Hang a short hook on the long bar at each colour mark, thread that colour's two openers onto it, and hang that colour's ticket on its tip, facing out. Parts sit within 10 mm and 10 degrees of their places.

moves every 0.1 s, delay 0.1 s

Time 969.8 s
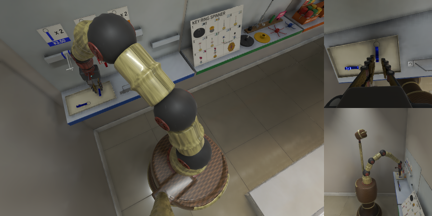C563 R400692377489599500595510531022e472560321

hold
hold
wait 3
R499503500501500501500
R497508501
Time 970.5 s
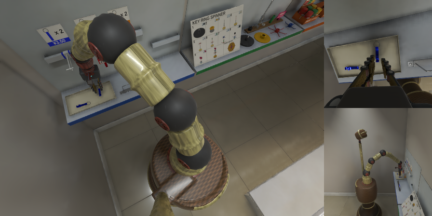C563 R400692377489599500595510531022e472561321

R497515501501500500500
R496517502501500501500
R498515501501500501500
R500510500
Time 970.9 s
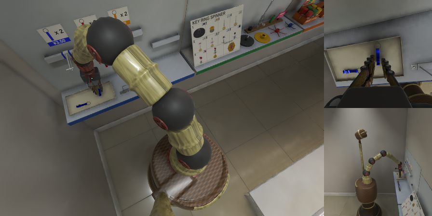C563 R398698378488599501595511531022e470564323

R500506499
R501505499500500500478
R501503499
R501501500
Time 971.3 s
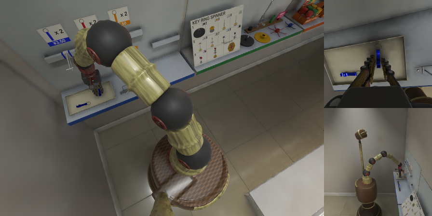C563 R398702378488599502595511531022e468566323

hold
hold
hold
hold
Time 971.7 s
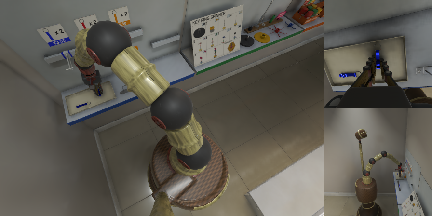C563 R398702378488599502595511531012e468566323

hold
R502491500
R503483499501501501500
R502478497505503504500
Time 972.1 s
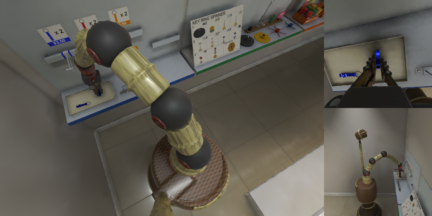C563 R398701378488599502595511531011e470564322

R500478494509506508500
R497480491514511515500
R494481490517515522500
R493482487515516528500
